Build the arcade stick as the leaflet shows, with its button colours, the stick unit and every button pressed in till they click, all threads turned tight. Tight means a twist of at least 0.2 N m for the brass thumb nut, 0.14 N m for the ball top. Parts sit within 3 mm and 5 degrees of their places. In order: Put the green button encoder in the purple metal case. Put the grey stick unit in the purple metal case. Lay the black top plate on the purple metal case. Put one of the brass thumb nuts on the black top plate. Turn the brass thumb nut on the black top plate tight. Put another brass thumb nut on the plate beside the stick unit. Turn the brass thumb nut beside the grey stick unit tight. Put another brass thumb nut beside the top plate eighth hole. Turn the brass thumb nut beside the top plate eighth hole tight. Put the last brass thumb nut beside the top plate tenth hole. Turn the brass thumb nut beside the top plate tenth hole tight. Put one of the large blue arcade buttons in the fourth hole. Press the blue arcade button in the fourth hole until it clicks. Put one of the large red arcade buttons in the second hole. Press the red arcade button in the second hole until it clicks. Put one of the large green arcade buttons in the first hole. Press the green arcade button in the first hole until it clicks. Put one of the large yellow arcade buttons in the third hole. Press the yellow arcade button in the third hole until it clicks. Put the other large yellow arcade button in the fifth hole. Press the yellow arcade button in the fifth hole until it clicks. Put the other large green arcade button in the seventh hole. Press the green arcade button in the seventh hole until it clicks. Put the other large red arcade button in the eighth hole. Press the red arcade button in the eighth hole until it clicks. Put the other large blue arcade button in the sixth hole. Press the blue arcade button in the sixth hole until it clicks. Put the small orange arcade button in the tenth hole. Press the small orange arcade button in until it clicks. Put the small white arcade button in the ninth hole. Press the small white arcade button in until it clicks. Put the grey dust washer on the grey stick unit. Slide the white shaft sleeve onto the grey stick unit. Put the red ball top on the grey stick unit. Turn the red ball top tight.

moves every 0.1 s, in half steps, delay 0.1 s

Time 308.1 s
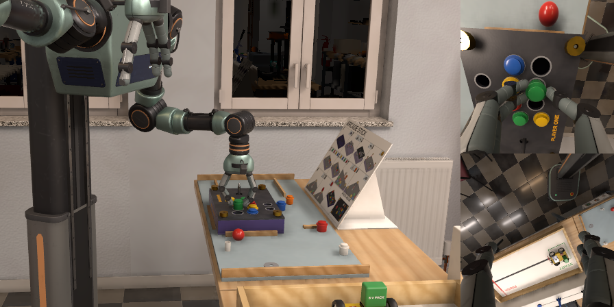C513 R464527519500600500531500595126t500425646i512574647m488574647e392496501 L509640689500600500401500488025t500522645i512479646m488480646e438581725

hold
hold
hold
L498494501
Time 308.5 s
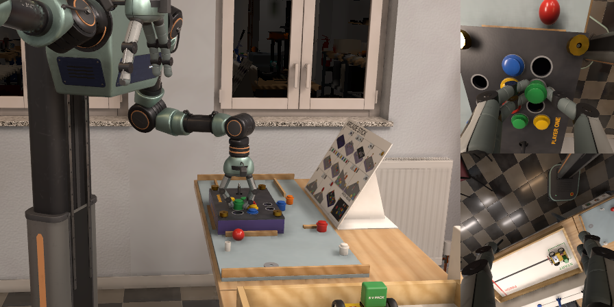C513 R464527519500600500531500595126t500425646i512574647m488574647e392496501 L509641689500600501401500488021t500519644i512481646m488482645e437581724

L498486501
L498480501i500508498m500505499
L498482501
L499486503
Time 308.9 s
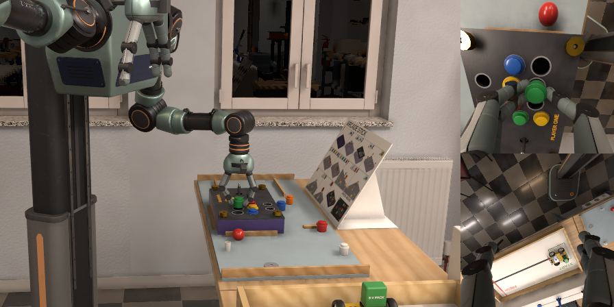C513 R464527519500600500531500595126t500425646i512574647m488574647e392496501 L509639689500600501401500488021t500519644i512481646m488482645e438581725

L499490503
hold
hold
hold
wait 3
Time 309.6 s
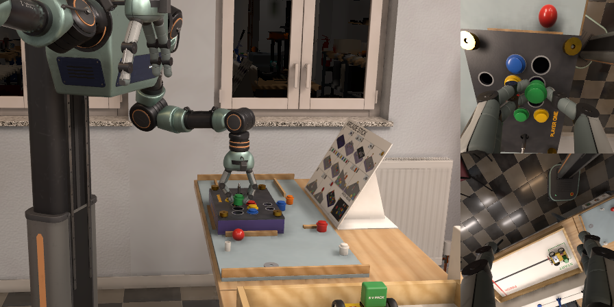C513 R464527519500600500531500595126t500425646i512574647m488574647e392496501 L509637689500600501401500488021t500520644i512481646m488482646e438580726

hold
L501504497
L502510495
L499512498
L497512504
L498510508
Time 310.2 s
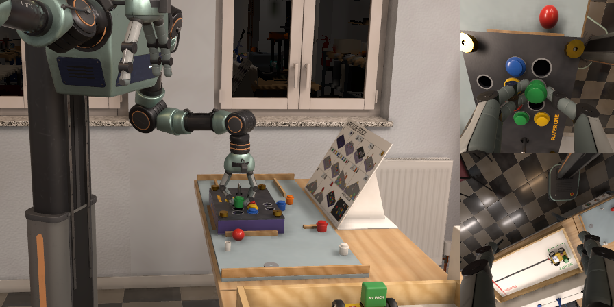C513 R464527519500600500531500595126t500425646i512574647m488574647e392496501 L509639688500600501401500488021t500520644i512481646m488482646e438581724

L498510508
L497506506
hold
L498500501
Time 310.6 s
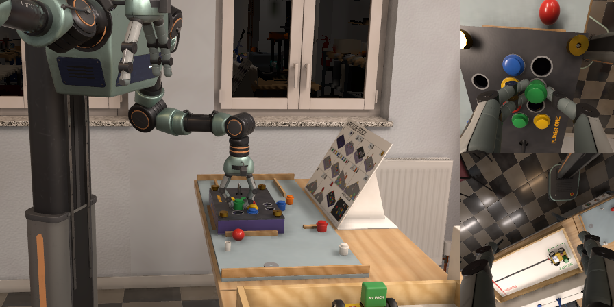C513 R464527519500600500531500595126t500425646i512574647m488574647e392496501 L509641690500600501401500488021t500520644i512481646m488482646e438581724

L500502500
hold
hold
hold
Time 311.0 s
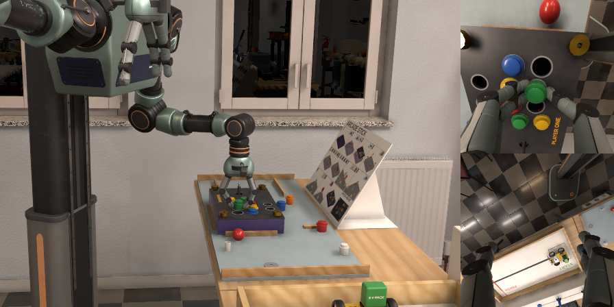C513 R464527519500600500531500595126t500425646i512574647m488574647e392496501 L509642689500600501401500488021t500520644i512481646m488482646e438581724

Lt500496499i500504499m500502500
Lt500499500i500500501m500500501
Lt500501500i500498500m500499500
Lt500503500i500497500m500497500
Lt500504499i500496499m500496499
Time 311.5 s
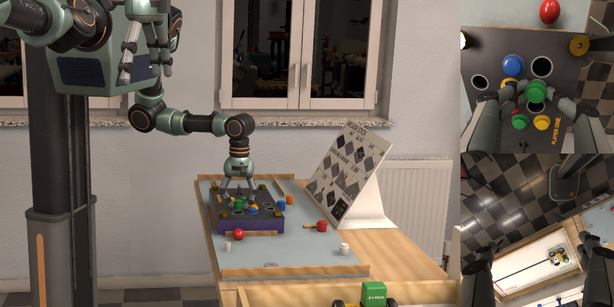C513 R464527519500600500531500595126t500425646i512574647m488574647e392496501 L509641689500600501401500488023t500521645i512480646m488481646e438581724

Lt500509500i500492500m500491500
Lt500509500i500492500m500491500
Lt500507501i500493501m500492501
Li500492501
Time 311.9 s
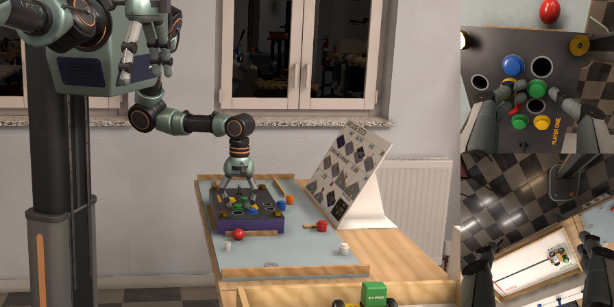C513 R464527519500600500531500595126t500425646i512574647m488574647e392496501 L509641689500600501401500488036t500528645i512475646m488474646e438581724

Li500492501m500495501
Li500492501m500494501
Li500492501
Li500491501m500494501
Lm500493500
L504496503i500490502m500493501
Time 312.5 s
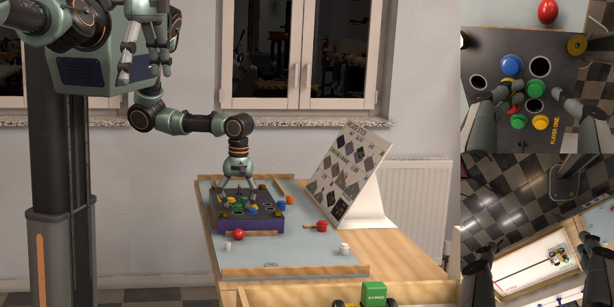C513 R464527519500600500531500595126t500425646i512574647m488574647e392496501 L508641689500600501401500488043t500532645i512472646m488471646e437581724

L504492503
L506484503500500496500i500491501m500494501
L509472504499500487500i500492501
L525466504500500479500
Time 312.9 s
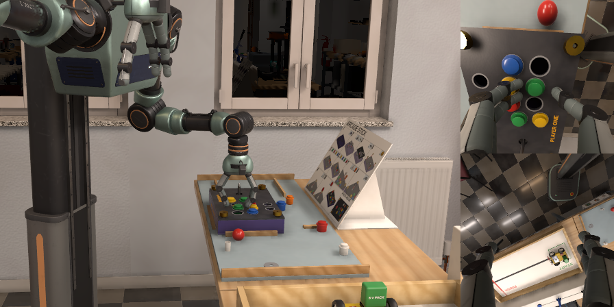C513 R464527519500600500531500595126t500425646i512574647m488574647e392496501 L509639689502600500401502488047t500532645i512468647m488468647e437581725

L538476507503500476500i500499500m500501500
L540492506502498478500i500505499m500503499
L523510504i500506499m500504499
L505520502500500496500i500505499
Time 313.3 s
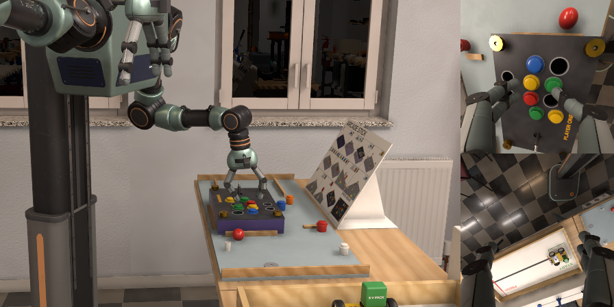C513 R464527519500600500531500595126t500425646i512574647m488574647e392496501 L516636690517599501402517487049t500532645i512465647m488467647e437579727

L500522500m500502500
L498518501
L499516503t500502501
hold
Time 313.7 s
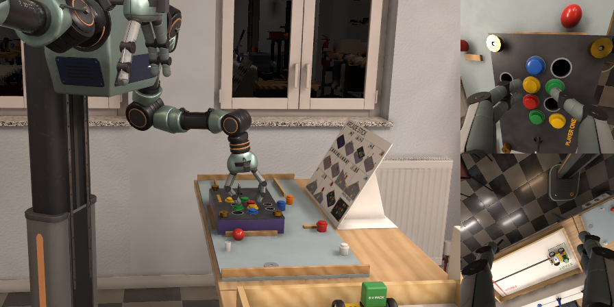C513 R463527519500600500531500595126t500425646i512574647m488574647e392496501 L516638690517599501402517488044t500529644i512468646m488469646e436580726

Lt500505502
hold
L511506503499498507500t500515502i500492500m500492500
L523490501496498523500t500518502m500491500
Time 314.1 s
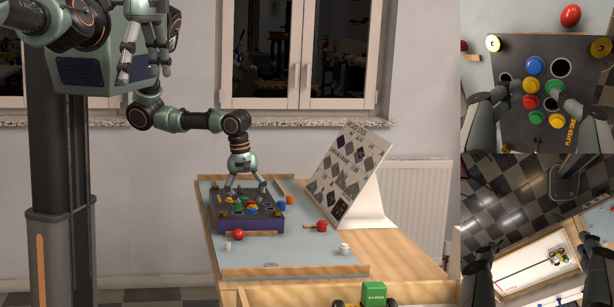C513 R463527519500600500531500595126t500425646i512574647m488574647e392497501 L516638690516599501402516488043t500529644i512468646m488469646e436580726

L549480494495496528500t500518501
L578480489497494520500t500507500
L604488481499492510500t500497500
L615494477499490503500
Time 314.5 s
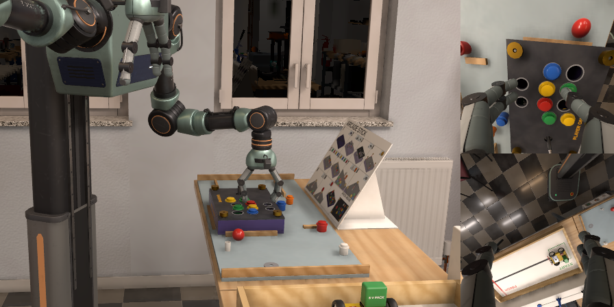C513 R464527519499600500531500595126t500425646i512574647m488574647e392496501 L528635688500600499401500485069t500546646i512461646m488461646e453583722

L626500476499490498500t500495500
L625508479501490497500
L615516480502492499500
L604520481501492497500
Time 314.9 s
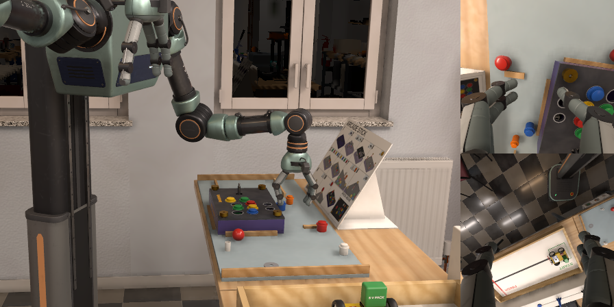C513 R464527519500600500531500595126t500425646i512574647m488574647e392496501 L553636683500600499403499478063t500541646i512461646m488460646e475584708

L584518486501494497500
L561514491501494497500
L537508493
L515504498
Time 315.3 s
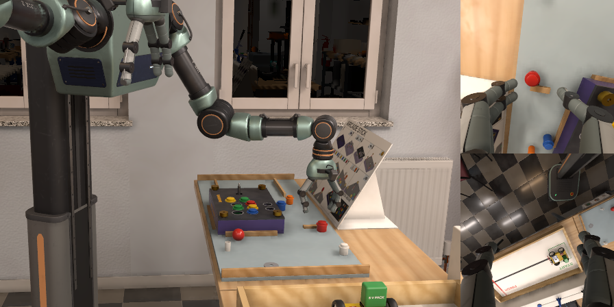C513 R464527519500600500531500595126t500425646i512574647m488574647e392497501 L569640680500600500404499473063t500541646i512461646m488460646e491579698

hold
L497498504
hold
hold
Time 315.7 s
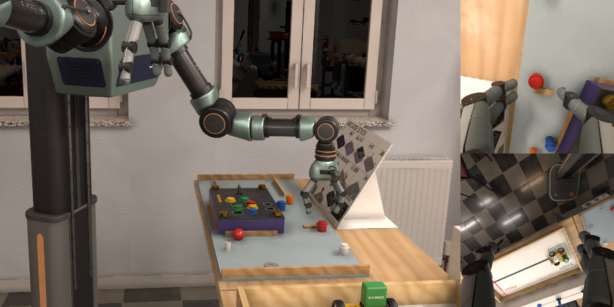C513 R464527519500600500531500595126t500425646i512574647m488574647e392497501 L571640680500600500404500473063t500541646i512461646m488460646e492578697

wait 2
L499518503t500492499i500508500m500508500
L499538503t500488499i500512500m500512500
L498548501t500488500i500512500m500512500
L500544500500500500500t500488500i500512500m500512500
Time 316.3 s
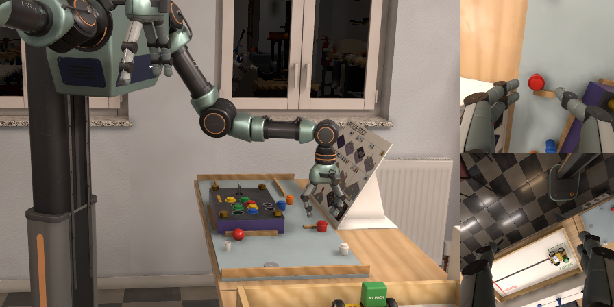C513 R464527519500600500531500595126t500425646i512574647m488574647e392497501 L571644680500600500404500473052t500535645i512466647m488466646e493578696

L498532501t500489500i500512500m500512500
L498516501t500499500i500501500m500501500
Lt500495499i500504499m500504499
Lt500492497i500505498m500505498
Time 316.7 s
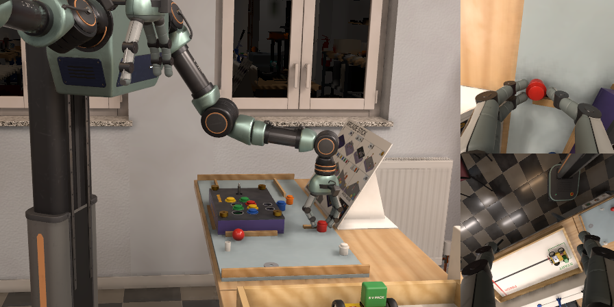C513 R464527519500600500531500595126t500425646i512574647m488574647e392497501 L571651680500600500404500473029t500524645i512478647m488478647e494578695

L499500503t500488497i500509498m500509498
hold
hold
Lm500508498
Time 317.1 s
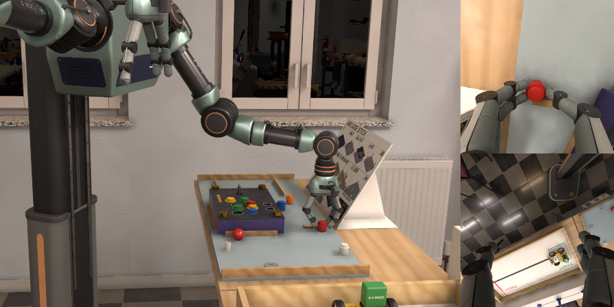C513 R464527519500600500531500595126t500425646i512574647m488574647e392497501 L571652680500600500404500473026t500521645i512479646m488478646e494578695

hold
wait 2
L492478502
L483458502
L463444502500502500500
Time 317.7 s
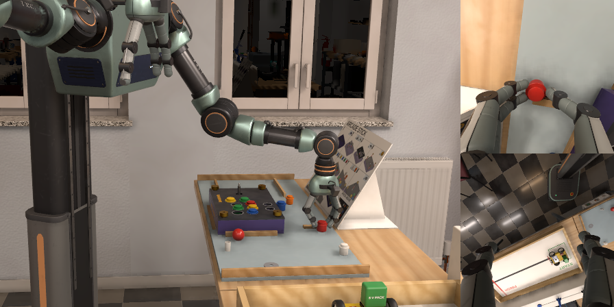C513 R464527519499600500531500595126t500425646i512574647m488574647e392497501 L570650680500600500404500473026t500522645i512479646m488478646e493578695

L436442501500504500500
L413442500500506500500
L397442500501508502500
L386454501499508503500
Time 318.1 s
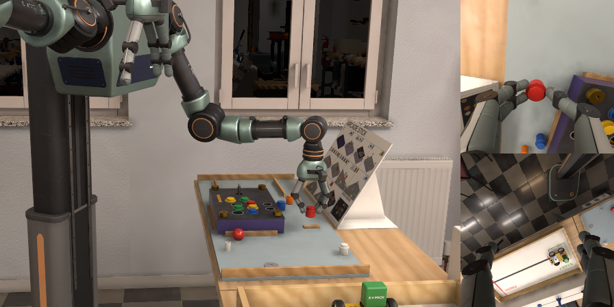C513 R464527519499600500531500595126t500425646i512574647m488574647e392497501 L559639680501600500403501476026t500522645i512479646m488478646e482583701

L382472501499508503500
L377488501499508503500
L376498500501508502500
L384502500500508500500
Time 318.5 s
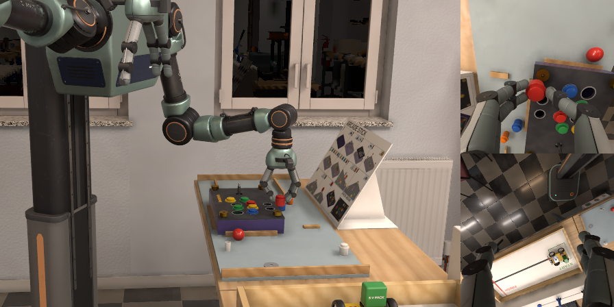C513 R464527519499600500531500595126t500425646i512574647m488574647e392497501 L536632680500600500402500481026t500522645i512479646m488478646e463587708

L394502502498508501500
L411506501499506503500
L432512501499504503500
L454520500
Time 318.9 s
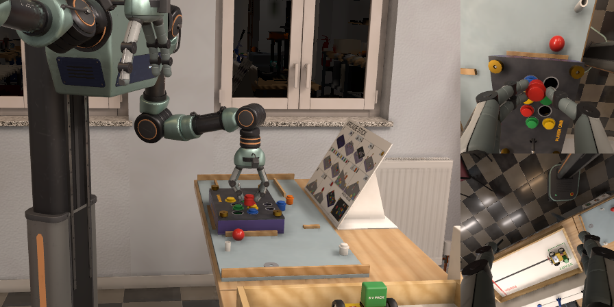C513 R464527519500600500531500595126t500425646i512574647m488574647e392496501 L515633680500600500401500486026t500522645i512479646m488478646e442587711

L476524502500502500500
L489518501
hold
hold
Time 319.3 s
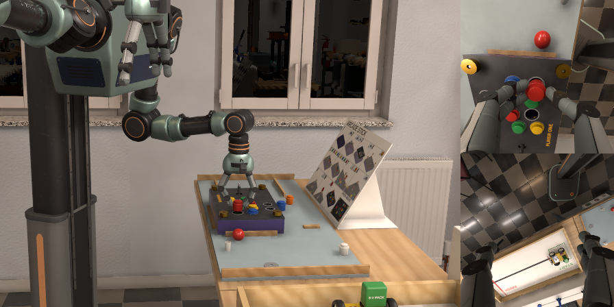C513 R464527519499600500531500595126t500425646i512574647m488574647e392496501 L508637679500600500401500488026t500522645i512479646m488478646e435586709

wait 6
L501502502
L502504504
L502508504
L498508505
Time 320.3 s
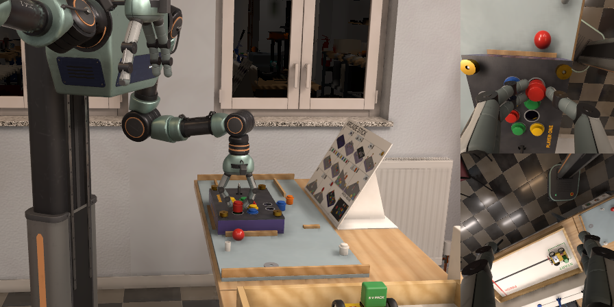C513 R464527519500600500531500595126t500425646i512574647m488574647e392496501 L509638679500600500401500488026t500522645i512479646m488478646e435586709

L498506505
L497504504
L498510501
L498514501
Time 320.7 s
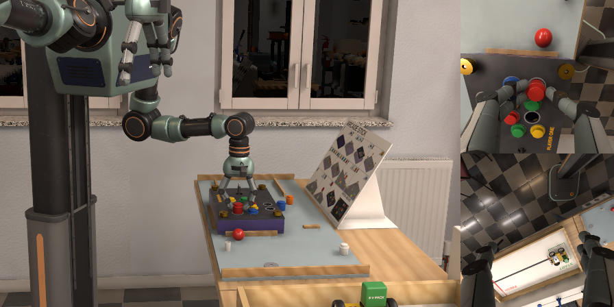C513 R464527519500600500531500595126t500425646i512574647m488574647e392496501 L509639680500600500401500488026t500522645i512479646m488478646e435586710

L498512501
L501506502t500490496i500506498m500507498
hold
hold
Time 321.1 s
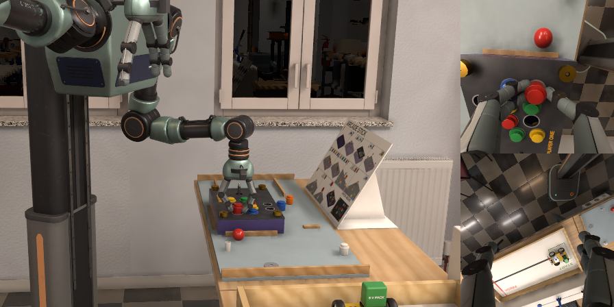C513 R464527519500600500531500595126t500425646i512574647m488574647e392496501 L509641680500600500401500488021t500519644i512482646m488480646e435586709

L499492503
L496484502
L498480501
L499482503
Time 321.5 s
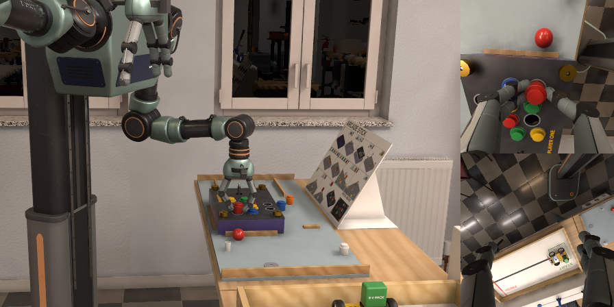C513 R464527519500600500531500595126t500425646i512574647m488574647e392496501 L509640680500600500401500488021t500519644i512482646m488480646e435586709

L499486503
L499490503
hold
Lt500492498i500506499m500508498
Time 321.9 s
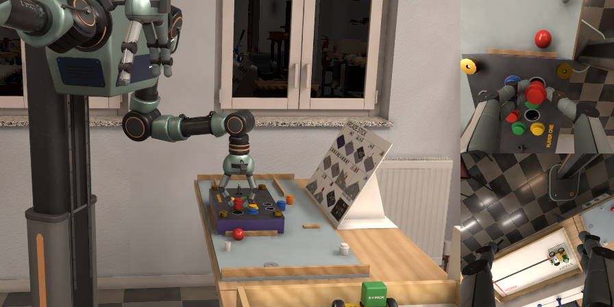C513 R464527519500600500531500595126t500425646i512574647m488574647e392496501 L509637680500600500401500488021t500519644i512482646m488480646e435586710

hold
hold
hold
hold
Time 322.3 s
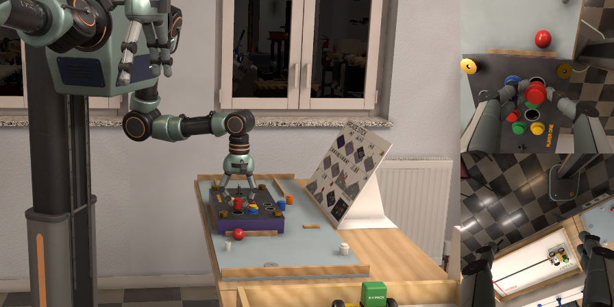C513 R464527519500600500531500595126t500425646i512574647m488574647e392496501 L509637680500600500401500488021t500520645i512482646m488481646e436586710

hold
L498504496502500492500
L496508493503500485500
L495510496502500487500
L496510502
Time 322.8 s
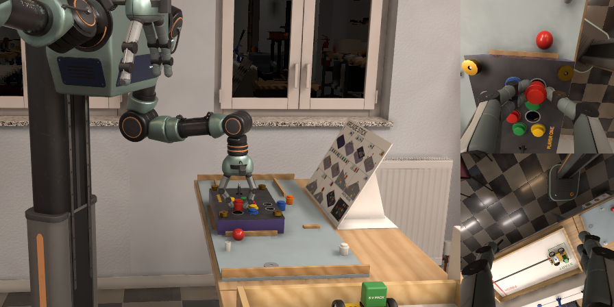C513 R464527519499600500531500595126t500425646i512574647m488574647e392496501 L509638679505600501401505488021t500520645i512482646m488481646e432586707

L497510506
L498510508
L498506508
L498504505
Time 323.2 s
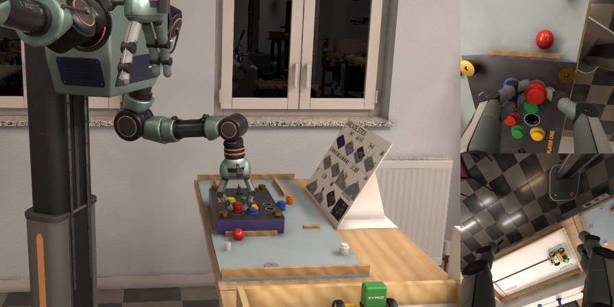C513 R464527519500600500531500595126t500425646i512574647m488574647e392496501 L508640679507600502401507488021t500520645i512482646m488481646e430585707

hold
L500502500
hold
hold
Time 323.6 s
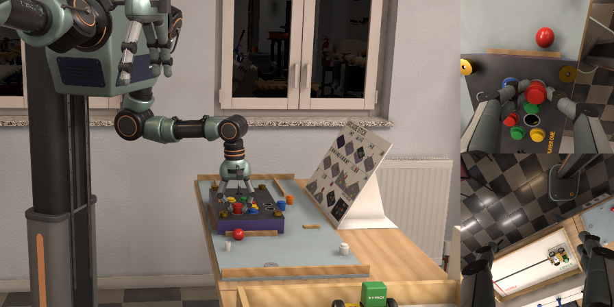C513 R464527519500600500531500595126t500425646i512574647m488574647e392496501 L508641680507600502401507488021t500519645i512482646m488481646e430585707

hold
Lt500496499i500503499m500504499
Lt500499500i500501500m500501500
Lt500502500i500498500m500498500
Lt500503500i500497500m500497500
Lt500504500i500496500m500496500
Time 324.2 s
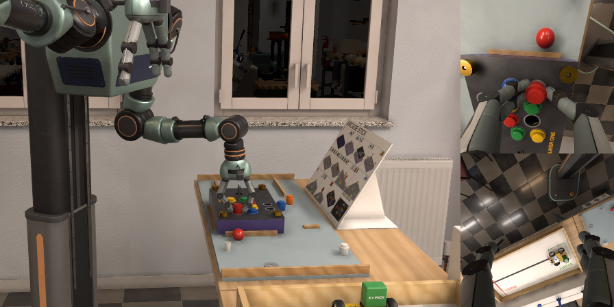C513 R464527519500600500531500595126t500425646i512574647m488574647e392496501 L508641679507600501401507488023t500520645i512481646m488480646e430585707

Lt500509500i500491500m500492500
Lt500512500i500490500m500492500
Lt500512500
Lt500510500
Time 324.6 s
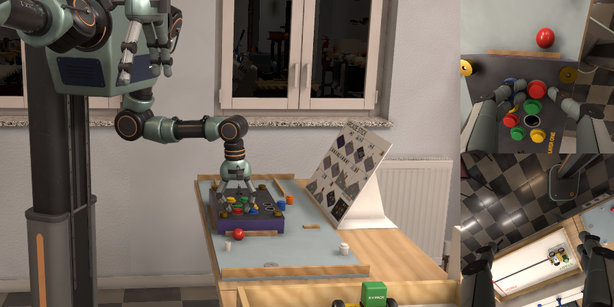C513 R464527519500600500531500595126t500425646i512574647m488574647e392496501 L508641679507600501401507488037t500528645i512473646m488473646e430585707

Lt500507501m500497501
Lm500496501
hold
Lt500502501m500495500
L499500503t500501501
L499496503m500494500
L499494503t500500501m500494501
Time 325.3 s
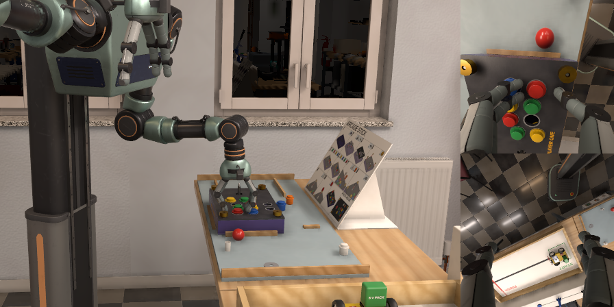C513 R464527519500600500531500595126t500425646i512574647m488574647e392496501 L508641679507600501401507488048t500535645i512469646m488471646e430585707

L503484501t500498500
L506472503t500496500m500496501
L521468505499500494500m500499500
L542478509500500484500m500502500
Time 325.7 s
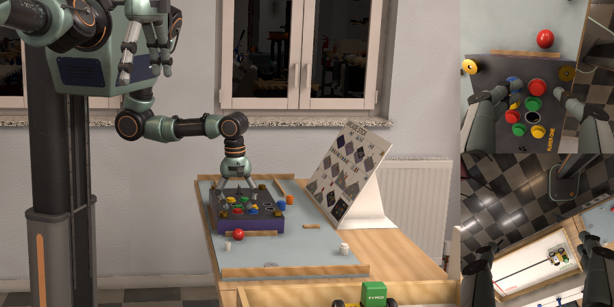C513 R464527519500600500531500595126t500425646i512574647m488574647e392496501 L509638679507600501401507488050t500534646i512469646m488466647e431585708

L543496511501500481500m500503500
L524512507502500487500
L505520504
L498522501
